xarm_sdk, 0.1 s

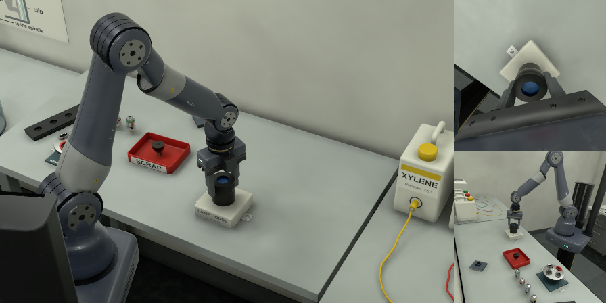R 323 -283 928, 0 0 -100, 66 -75 1, 57. Base. Camera -1058 -537 2150, 77 13 -62, 15 -99 -3
arm.set_servo_cartesian([322.7, -282.7, 928.3, 179.7, -0.1, 41.4])
arm.set_gripper_position(443)
base.move(0.0, 0.0, 0.0)

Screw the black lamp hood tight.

arm.set_servo_cartesian([322.3, -282.4, 928.0, 180.0, -0.5, 13.4])
arm.set_gripper_position(363)
base.move(-0.2, 0.0, 0.0)
